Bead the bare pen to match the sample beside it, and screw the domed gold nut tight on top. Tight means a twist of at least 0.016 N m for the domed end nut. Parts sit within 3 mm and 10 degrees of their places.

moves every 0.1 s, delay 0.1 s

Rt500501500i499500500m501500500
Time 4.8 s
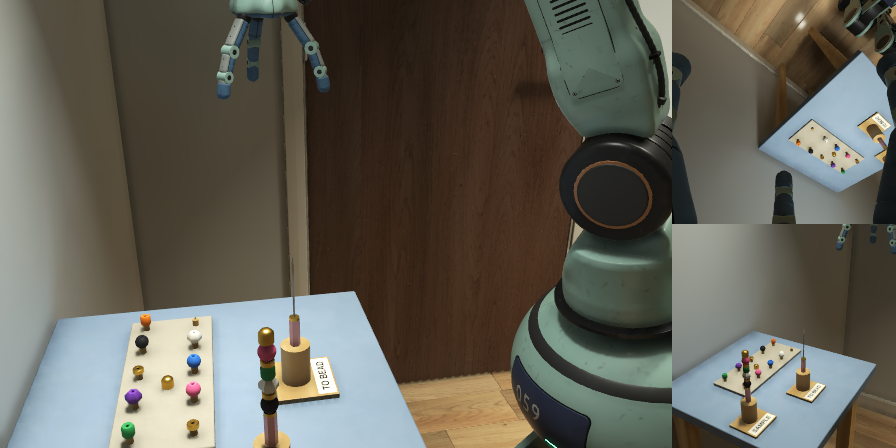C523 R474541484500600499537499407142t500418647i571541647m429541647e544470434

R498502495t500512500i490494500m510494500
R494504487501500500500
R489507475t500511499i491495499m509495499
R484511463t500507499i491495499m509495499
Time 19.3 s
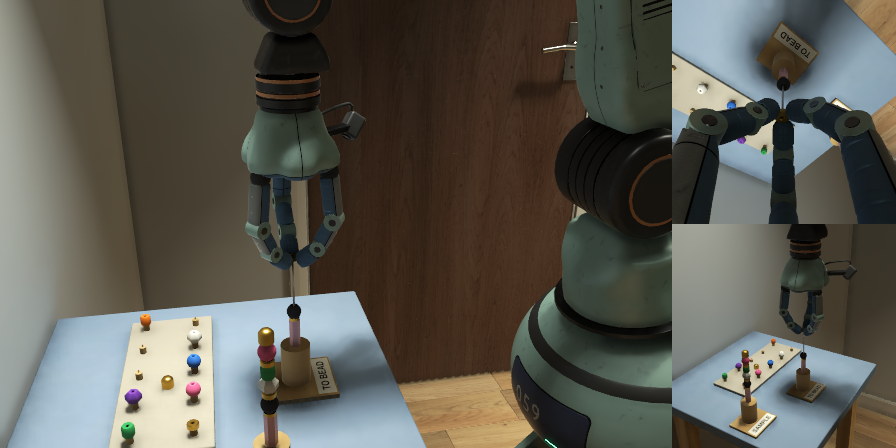C523 R489570400500600500531500405008t500487646i509505646m490505646e563464418

R500512500
R500516500
R500518500
R500519500
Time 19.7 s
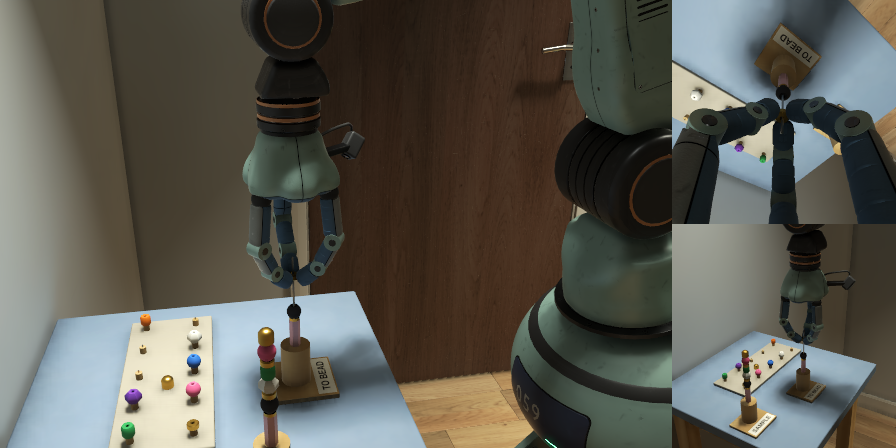C523 R489576400500600500530500405008t500487646i509505646m490505646e560465418

R500516500
R500510500i498495498m504497497
R500506500t500503499i499498499m502498499
R500504500t500499500i500501500m499500500
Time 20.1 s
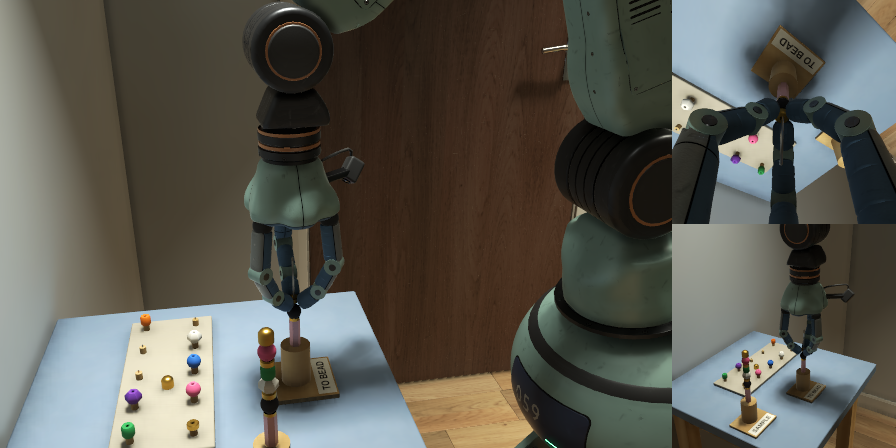C523 R489582400500600500530500405008t500487646i510505646m490505646e556466417

Rt500498500i502502500m497501500
Rt500496500i504502500m496502500
Rt500493500i507504500m493504500
Rt500495500m495503500
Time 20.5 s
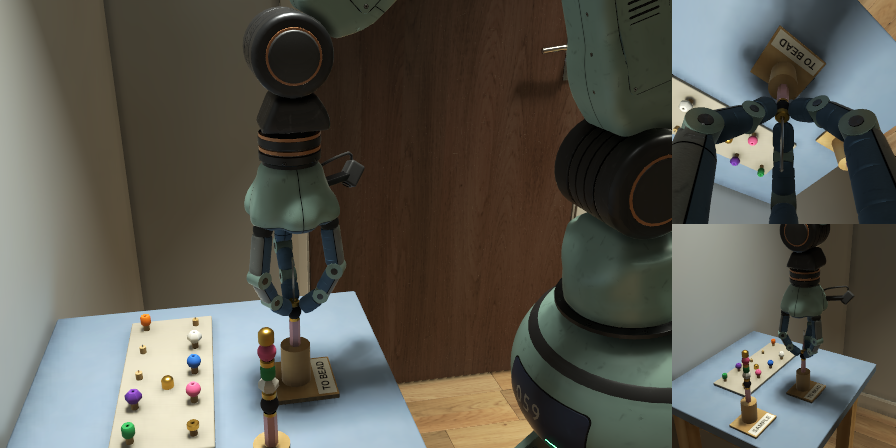C523 R489582400500600500530500405014t500484647i512507646m487507646e556466417

hold
hold
R500489500
R500477500
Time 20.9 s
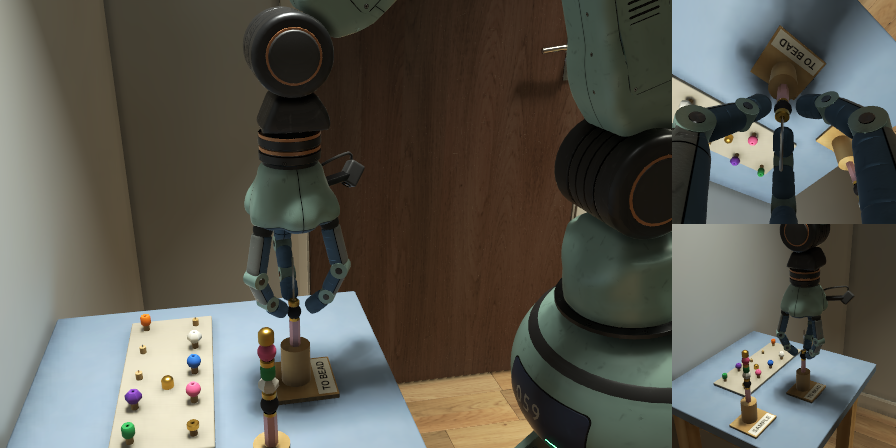C523 R489582400500600500530500405024t500480647i517510646m483509646e556466417

R500463500
R496455502
R480467510500502500500
R462487519500504500500
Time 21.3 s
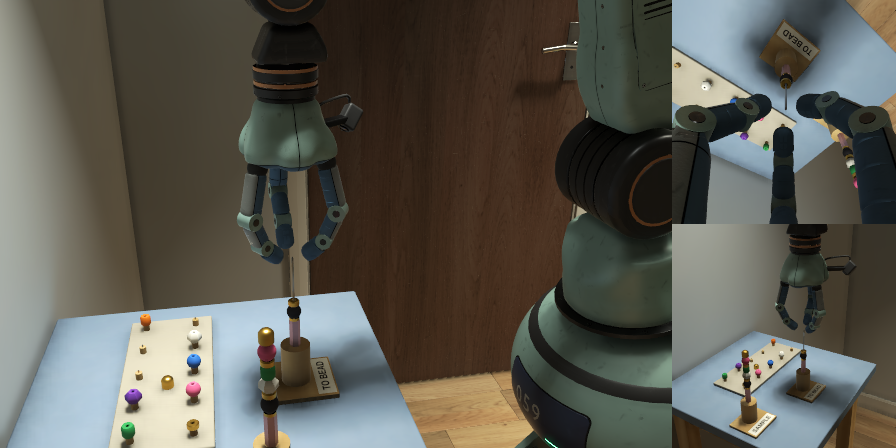C523 R487565400500600500530500405024t500480647i517510646m483509646e563464419

R454505522500505500500
R455517522500504500500
R461529519500503500500
R466539516500503500500
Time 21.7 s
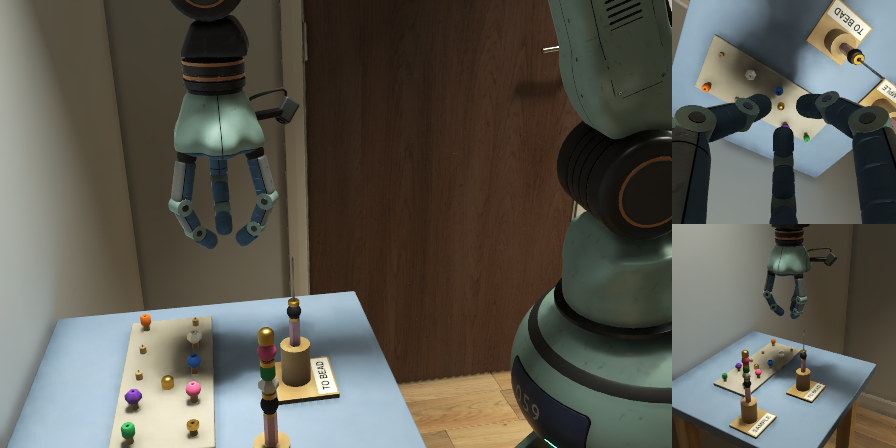C523 R468569409500600500524500403024t500480647i517510646m483509646e549468417

R475546512500503501500
R484548508
R491541504501501501500
R496529502
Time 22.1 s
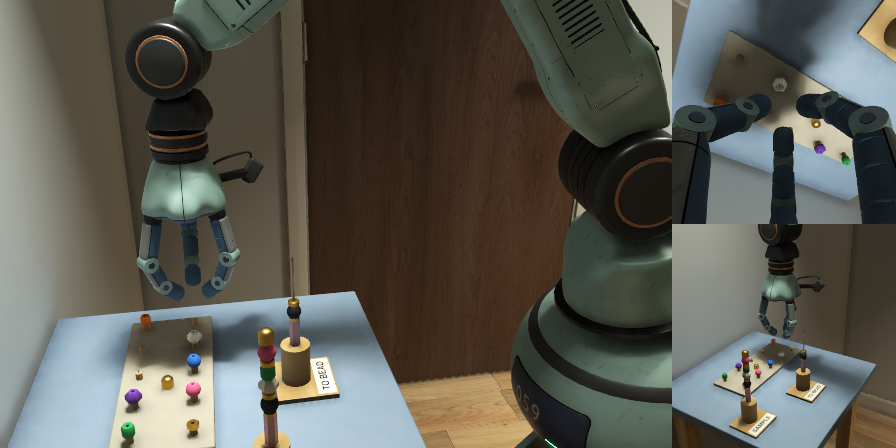C523 R459588414501600500521500402024t500480647i517510646m483509646e532476417

R499515500
hold
hold
hold
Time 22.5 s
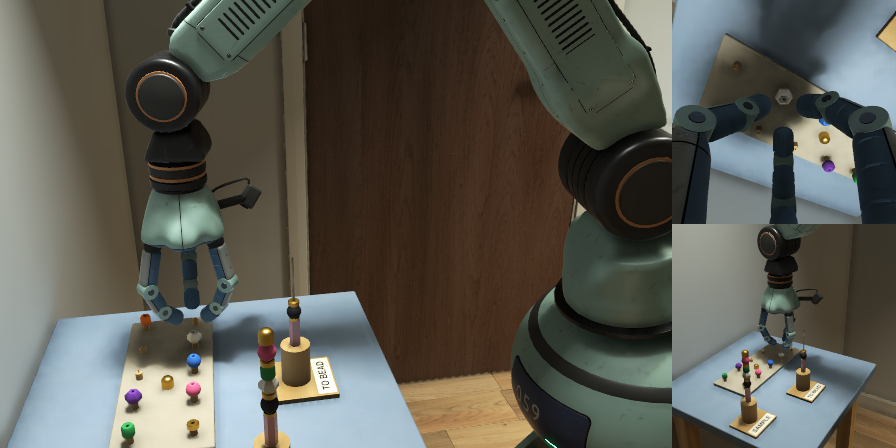C523 R458594414500600500521500402024t500480647i517510646m483509646e528479417

R500506500
R500511500
R500514500
R500514500
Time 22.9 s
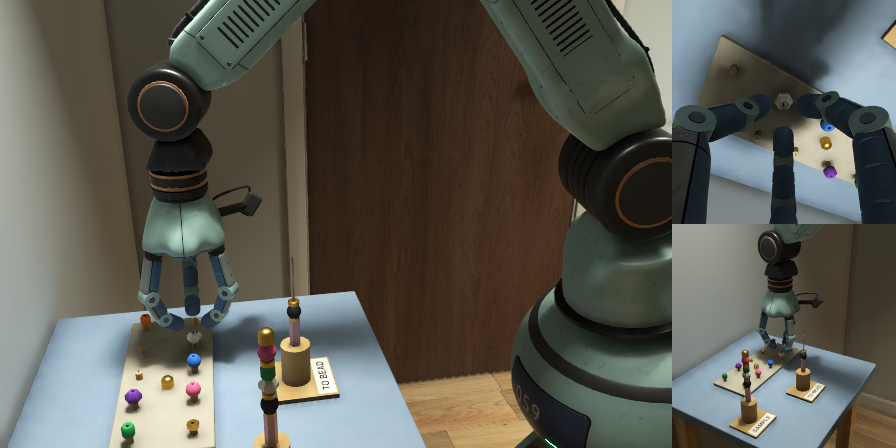C523 R458597414500600500520500402024t500480647i517510646m483509646e527480417

R500512500
R500510500t500505500i496498500m504499500
R500506500
Rt500505500i496498500
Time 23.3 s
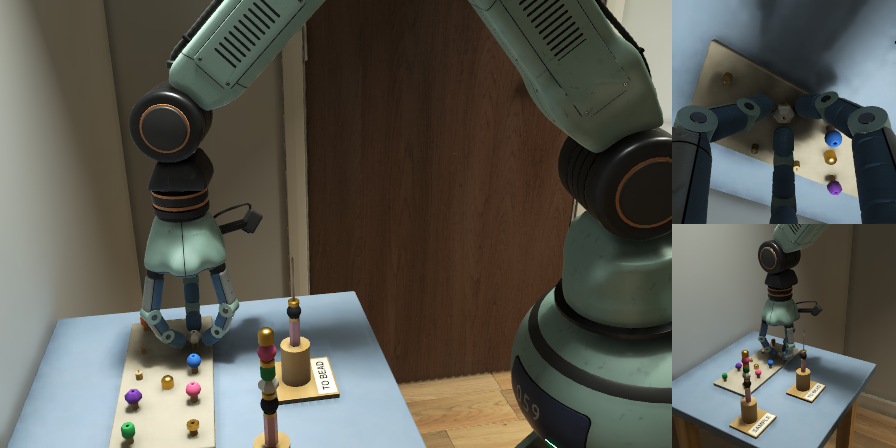C523 R458602414500600500520500402020t500482647i516509646m484509646e524482417

R500500500t500505500i496498500m503498500
R500500500t500505500i496498500m503498500
Rt500503500i496497500m503498500
Ri499499499m500499500
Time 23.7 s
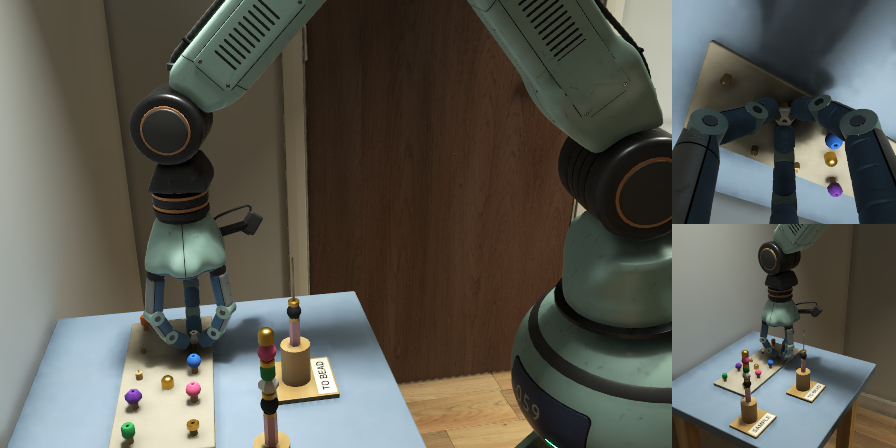C523 R458602414500600500520500402013t500487647i512508647m487508646e524482417

R500500500t500505498i495497497m504497498
R500495500t500507496i493496495m506496496
R500486500i493496496m507496496
R501473499t500507497i493495497
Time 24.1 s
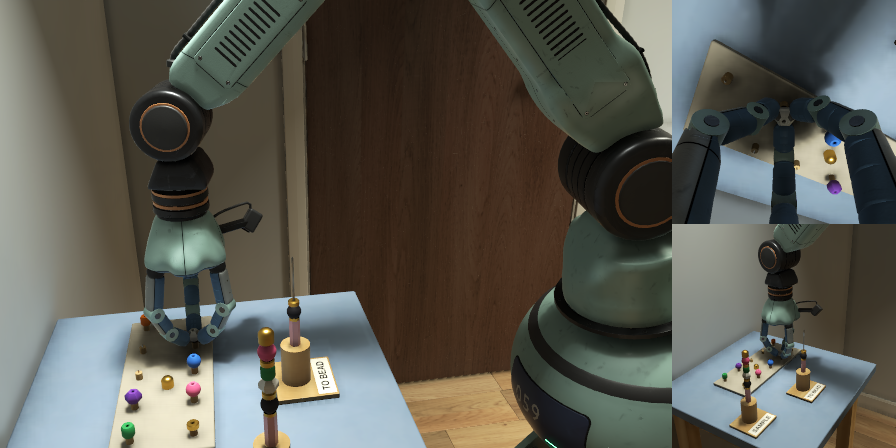C523 R458600414500600500520500402011t500488647i511507646m488507646e524482417

R503462498m507496497
R507456497500498500500
R512454495
R518457492500498500500
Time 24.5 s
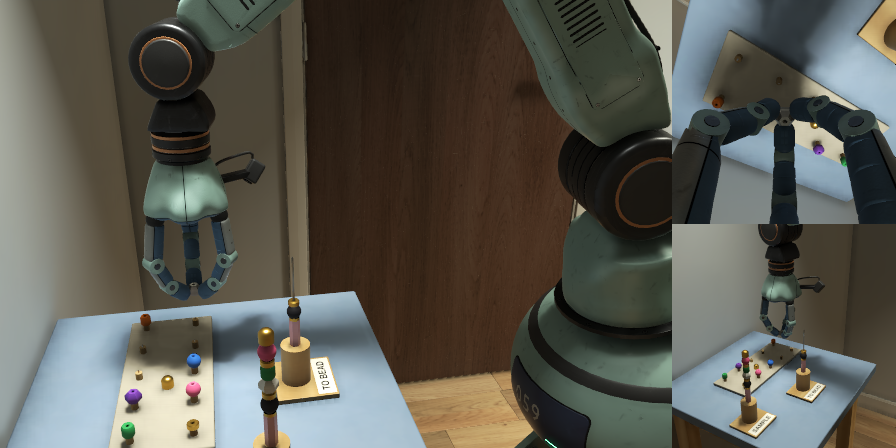C523 R460583413500600500522500402011t500488647i512507647m488507646e533476417

R523460489500497500500
R530466485500496499500
R536474483500497499500
R540482481500497499500
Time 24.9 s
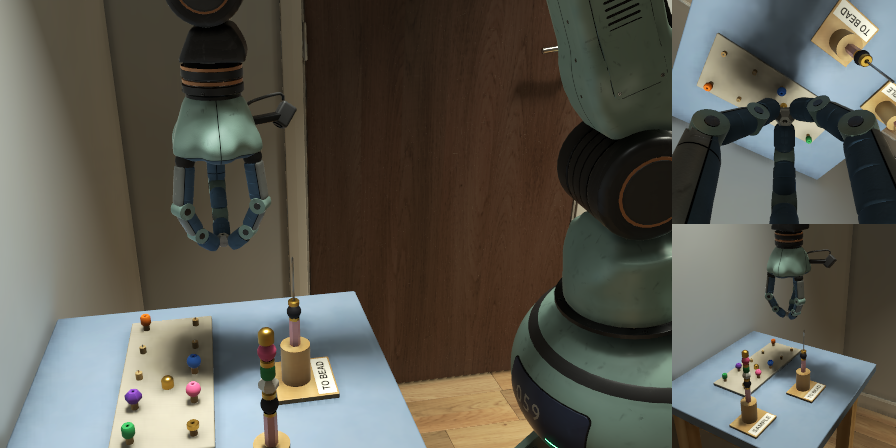C523 R472567408499600500526501404011t500488647i512507647m488507646e549468417

R539491481499496499500
R531498485
R522503490
R511503495
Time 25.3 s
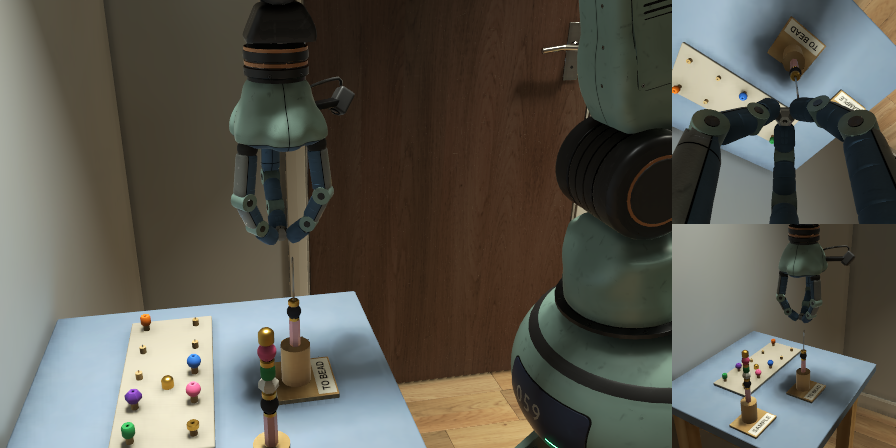C523 R487563401500600500530500405011t500488647i512507647m488507646e564464419

hold
hold
hold
R500503499
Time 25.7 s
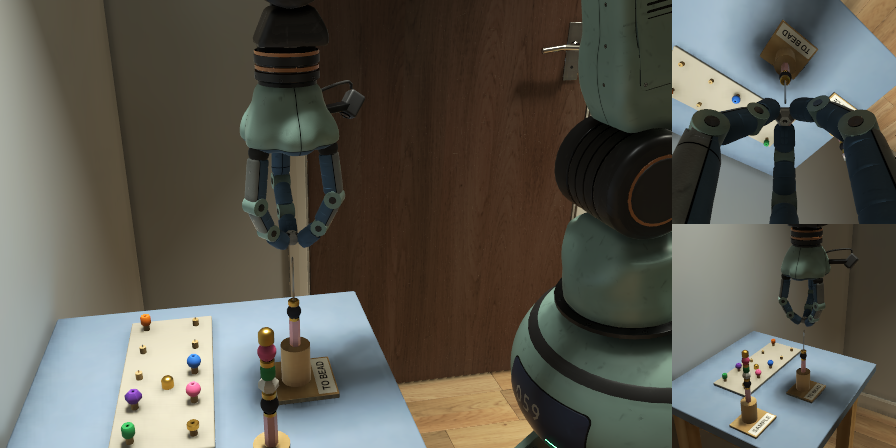C523 R489564400500600500530500405011t500488647i512507647m488507646e565464419

R500506499
R500508500
R500507500
R500505500
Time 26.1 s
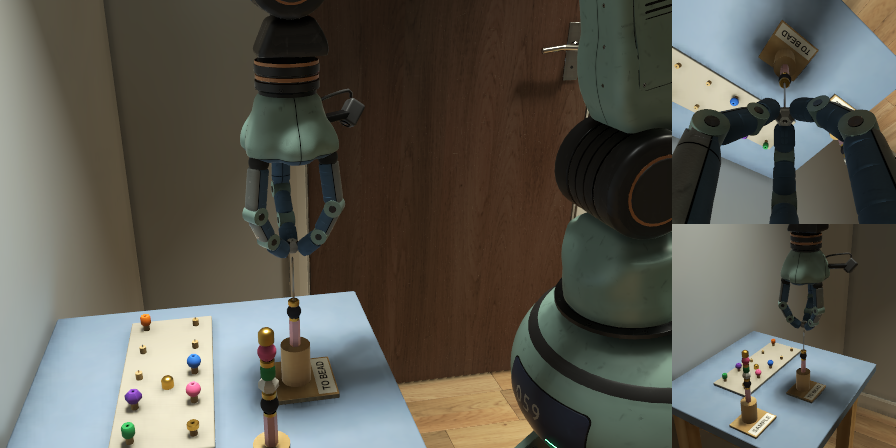C523 R489567400500600500530500405011t500488647i512507647m488507646e564464419

R499504500
R500504500500501500500
R500505500500502500500
R500506500500502500500
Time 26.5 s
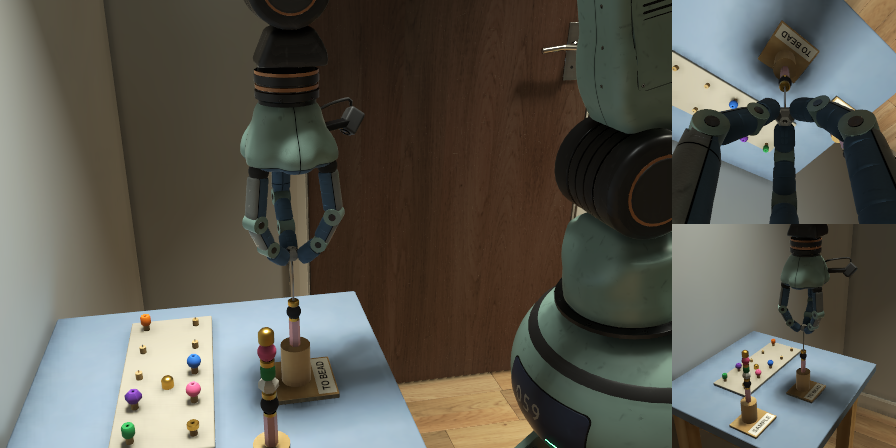C523 R489569400500600500529500404011t500488647i512507647m488507646e563464419

R500508500500503500500
R500512500500503500500
R500515500500502500500
R500516500500502500500
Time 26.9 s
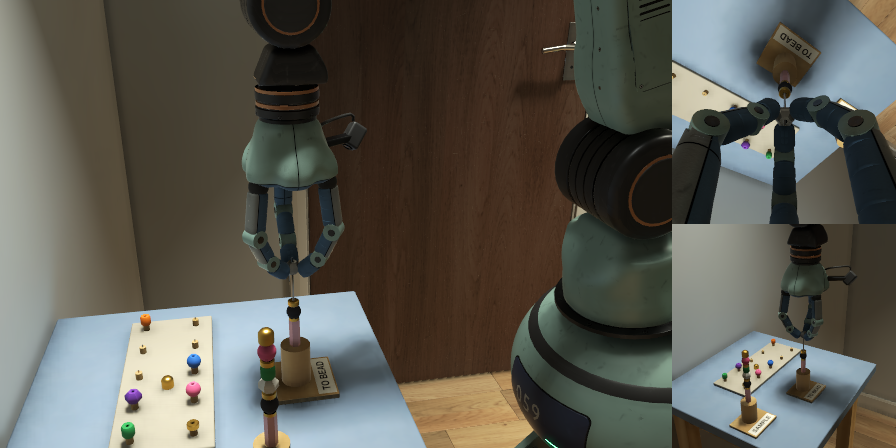C523 R489573400500600500525500403011t500488647i512507647m488507646e561465418

R500516500500503500500
R500513500500503501500
R500508499500502501500t500505498i494496497m505497498
R500504500500502500500t500502499i498499499m502499499
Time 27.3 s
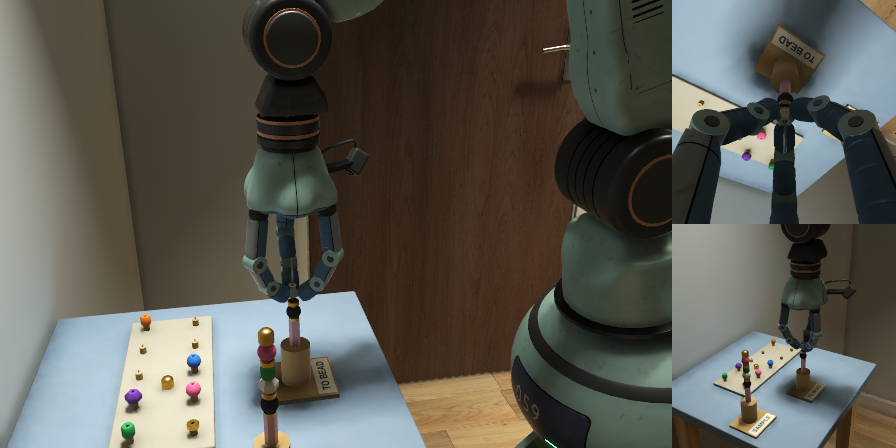C523 R489579400500600500522500402011t500488647i512507647m488507646e558465417

R500502500t500499500i501501500m499501500
R500501500500500500500t500497500i503502500m497502500
Rt500495500i504502500m496502500
Rt500492500i506503500m494503500
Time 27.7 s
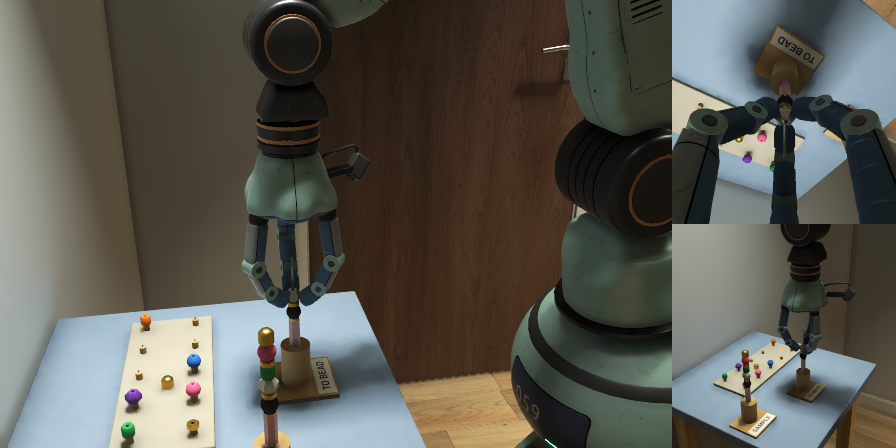C523 R489580400500600500520500402015t500485647i513509647m486509647e557466417

Rt500495500i504501500m497501500
Rt500498499
R500494500
R500484500t500502500i499499500m501499500
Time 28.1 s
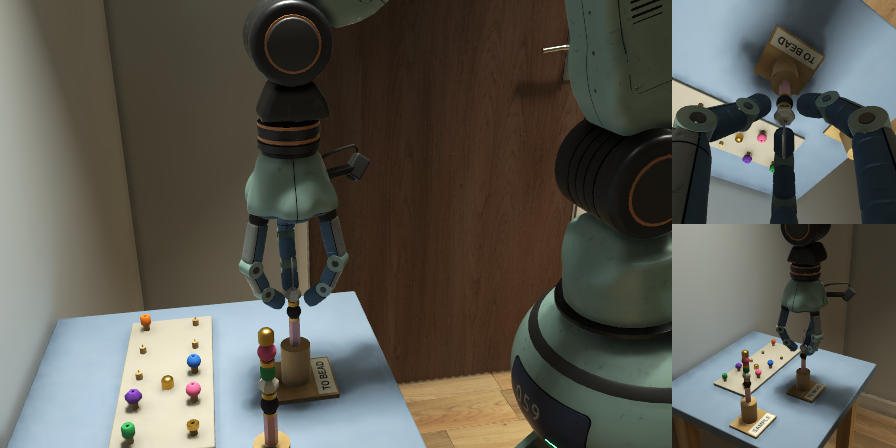C523 R489580400500600500520500402025t500480647i518510647m482510647e557466417

R499471499t500503499i496498498m503498499
R496460498500499500500t500506498i492496497m507496497
R485466490500497500500t500499500i499500500m501500500
R470482479500495500500t500498501m499501501
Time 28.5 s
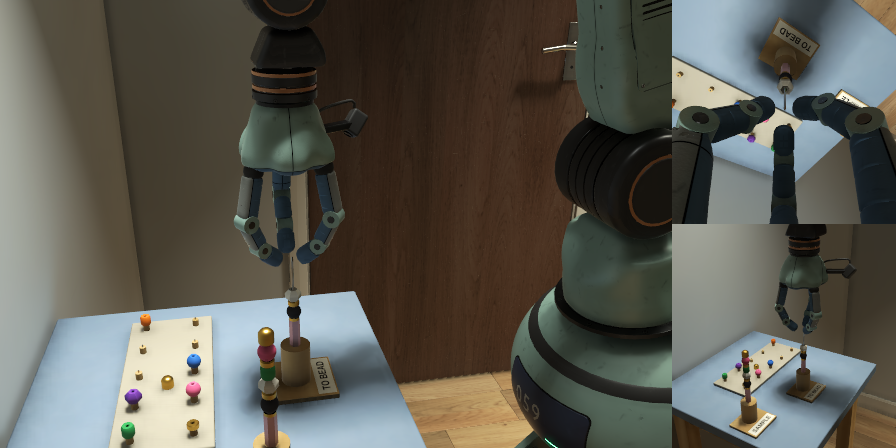C523 R487566399499600500522500402015t500484645i513508645m486508645e563464418

R460497472500494499500
R458505471500494499500m498501501
R459512472500494500500
R461519472500494501500
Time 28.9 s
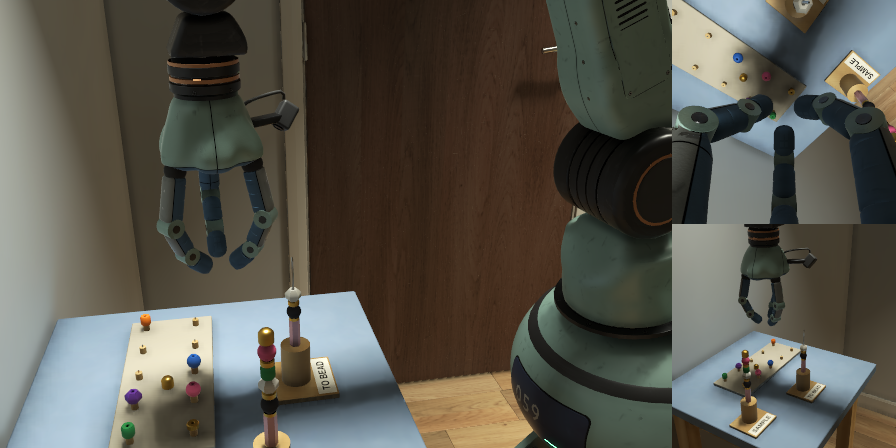C523 R471565387501600500530500405021t500481647i515509647m484509647e549469414

R464527475500495501500
R467534477499495501500
R474539482499496501500
R481543487500497501500
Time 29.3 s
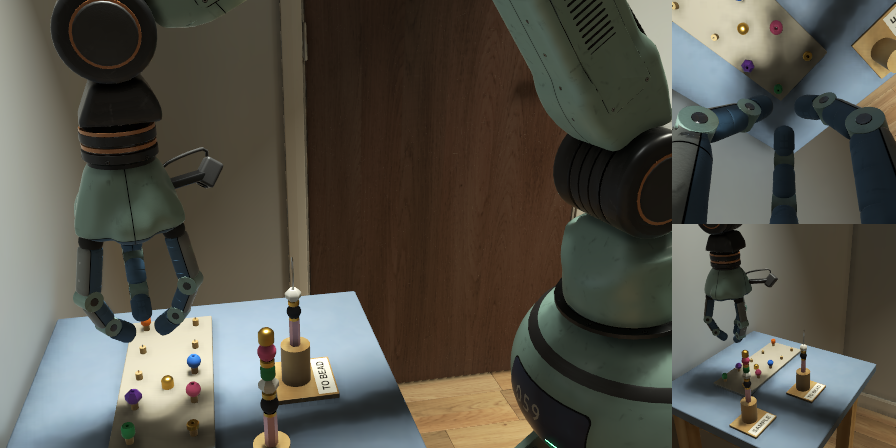C523 R456578376501600500538500407021t500481647i516509647m484509647e531479406

R488540492500498501500
R494531496
R499519499
hold
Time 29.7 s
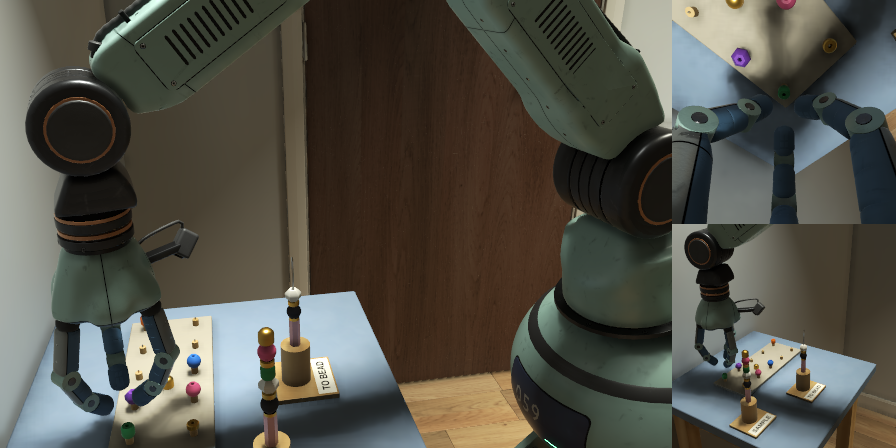C523 R451593373500600501540500408021t500481647i516509647m484509647e522487402

R500501500
hold
hold
R500504500
R500509500
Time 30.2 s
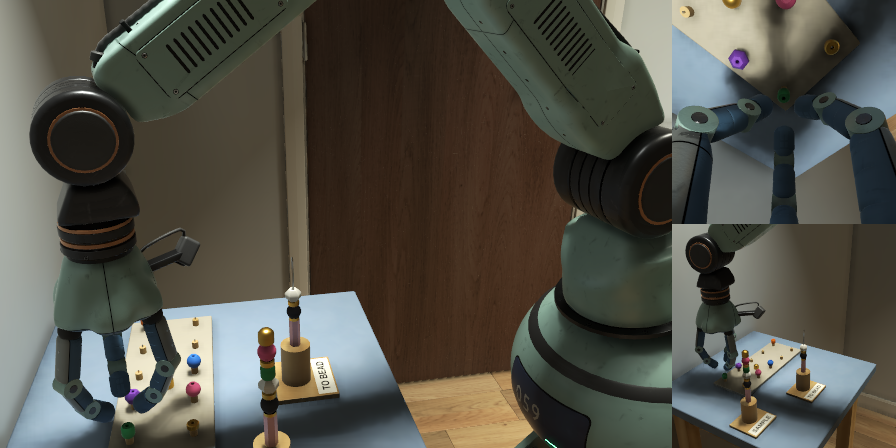C523 R451594373500600500540500408021t500481647i516509647m484509647e521488402

R500513500
R500514501
R500513501
R500511500t500502500i499499500m501499500
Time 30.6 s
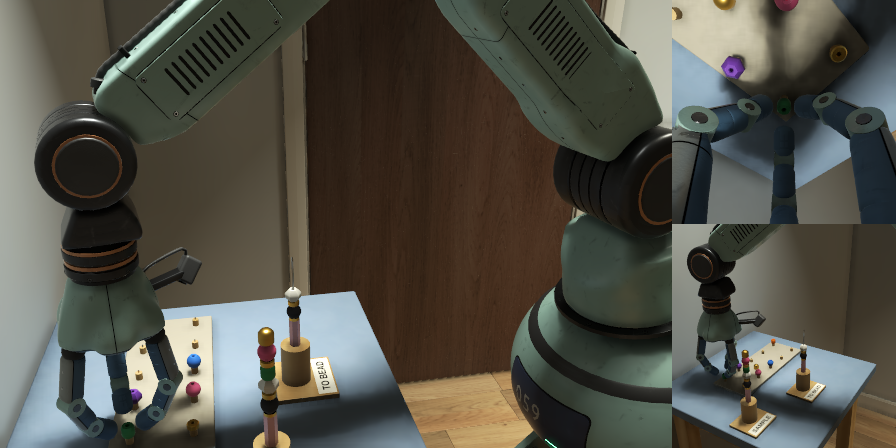C523 R451600373500600500540500408021t500481647i516509647m484509647e520490401

R500507499t500505500i496497500m504497500
R500503500t500505500
Rt500505500i495498500m505497500
Rt500505500i495498500m505498500
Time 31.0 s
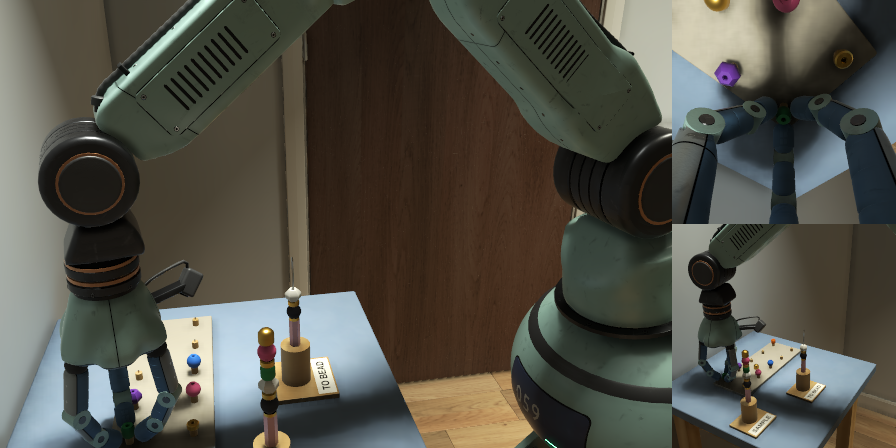C523 R451602373500600500540500408013t500486647i513507647m487507647e518491400

Rt500505500i495498500m505498500
Rt500502499i498499499m502499499
Rt500504497i494496496m506496496
R500496500t500505497i492495495m508495495
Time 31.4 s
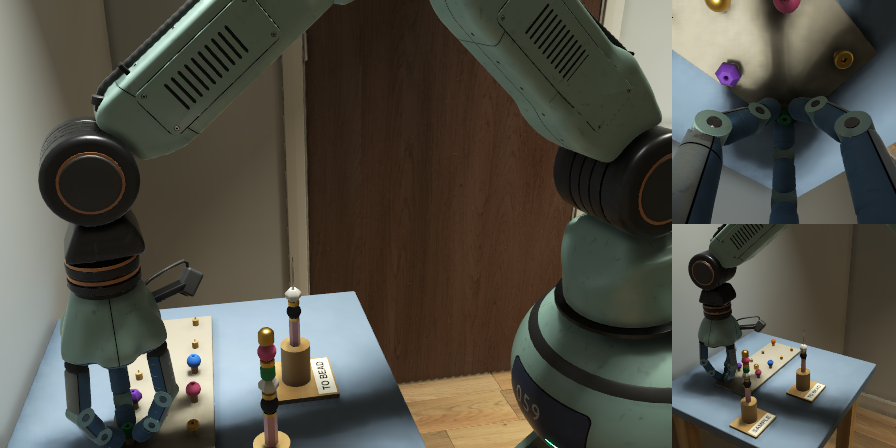C523 R451602373500600500540500408009t500488647i511507648m489506648e518491400

R500488500t500505497
R502474501i493496496m507497496
R504459503
R510451507500502500500
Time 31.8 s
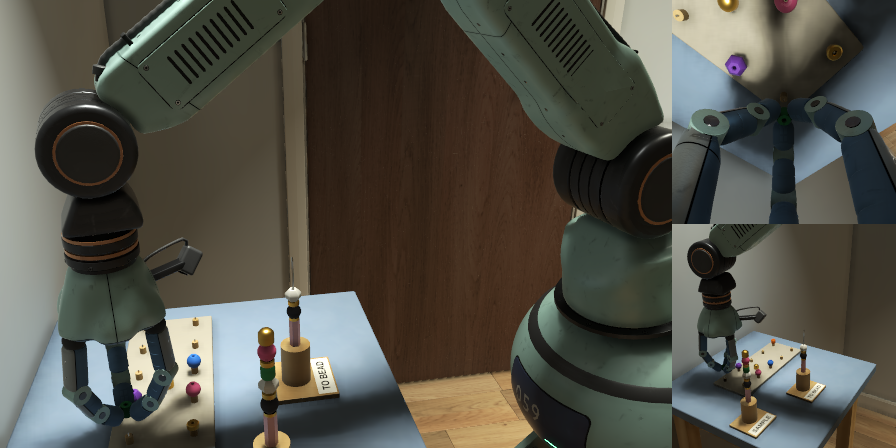C523 R452594374500600500540500408008t500488646i510506647m490506646e521488401

R517450511
R524455516500503499500
R531460521500503499500
R536469525500503500500
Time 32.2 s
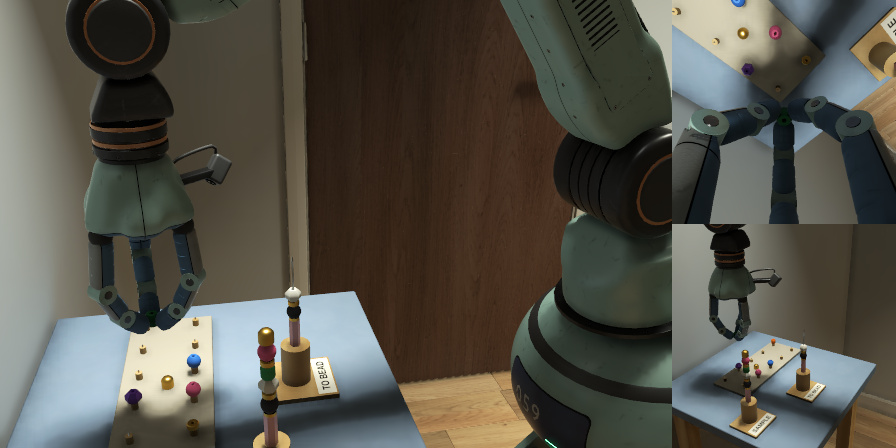C523 R460573379500600500536500407008t500488646i510506647m490506646e533477407

R541476529500503500500
R543485530500503499500
R544492530500503499500
R538498526501502499500
